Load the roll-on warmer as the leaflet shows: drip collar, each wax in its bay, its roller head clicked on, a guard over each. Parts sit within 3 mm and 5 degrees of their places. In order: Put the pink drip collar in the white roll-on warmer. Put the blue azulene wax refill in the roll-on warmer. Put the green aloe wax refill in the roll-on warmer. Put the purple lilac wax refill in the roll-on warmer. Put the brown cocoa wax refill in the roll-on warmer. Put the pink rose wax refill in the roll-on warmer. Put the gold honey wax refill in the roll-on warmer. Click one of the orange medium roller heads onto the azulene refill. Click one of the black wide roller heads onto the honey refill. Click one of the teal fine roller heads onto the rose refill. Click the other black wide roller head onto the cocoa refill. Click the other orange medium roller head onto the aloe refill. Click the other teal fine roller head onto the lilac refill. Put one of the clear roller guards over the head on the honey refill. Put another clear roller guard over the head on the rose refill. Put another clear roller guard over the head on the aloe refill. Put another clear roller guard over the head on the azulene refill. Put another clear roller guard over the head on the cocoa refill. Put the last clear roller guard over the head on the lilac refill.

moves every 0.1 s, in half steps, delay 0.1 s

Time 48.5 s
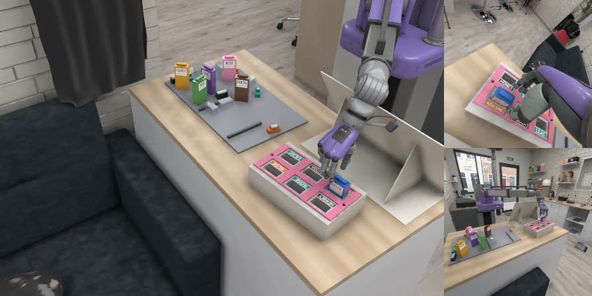C541 R578708480508599507420511441041t515520622i524576623m506576623r492531578l482532570e601656522

R432496591500528498500l500501501
R430496593500528500500
R430496593502528500500
R430496593502528500500
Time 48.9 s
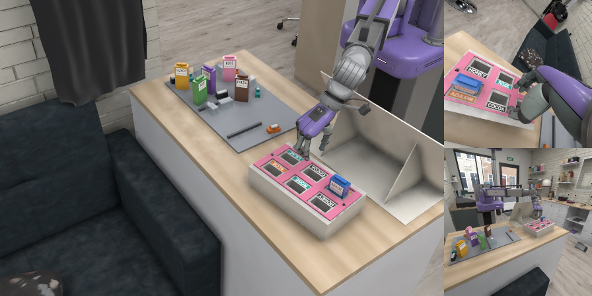C541 R564707498511599505410512457041t515520622i524576623m506576623r492531578l482532570e591655536

R430498591500528500500
R430498591500528500500
R432498591502528500500
R432496591502528500500
